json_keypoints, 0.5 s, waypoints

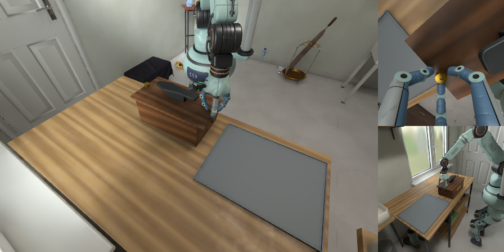R 403 271 143, 0 -1 -100, -91 -42 0, 33, tips 0 -24 146, 21 12 147, -21 12 146. Base. Camera 864 450 561, -59 -36 -72, -54 84 1
{"arm": {"points": [403.0, 272.2, 263.5, 427.1, 282.4, 143.4, 379.4, 260.4, 143.5], "thumb": [0.0, -24.4, 146.2], "index": [21.0, 11.9, 146.6], "middle": [-20.9, 12.2, 146.4]}, "base": [0.0, 0.0, 0.000]}

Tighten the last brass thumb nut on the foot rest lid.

{"arm": {"points": [403.0, 272.2, 261.5, 421.9, 280.0, 141.5, 384.5, 262.8, 141.5], "thumb": [0.0, -18.7, 145.2], "index": [14.8, 8.8, 145.0], "middle": [-15.2, 8.6, 144.8]}, "base": [0.0, -0.1, 0.000]}
